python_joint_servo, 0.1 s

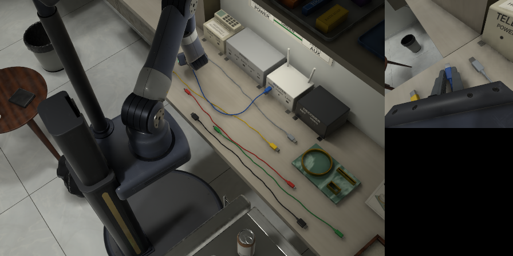R joints -32 63 100 -57 -40 18, 424 367 28, 19 75 -64, 97 -25 0, 15. Torso joints 536. Camera -165 -816 1418, 24 51 -83, 84 -54 -9
arm.servo_j([-0.554, 1.103, 1.751, -0.988, -0.698, 0.312])
arm.gripper.move(0.015)
torso.move(0.536)

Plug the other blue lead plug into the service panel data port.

arm.servo_j([-0.552, 1.012, 1.804, -0.991, -0.668, 0.355])
arm.gripper.move(0.000)
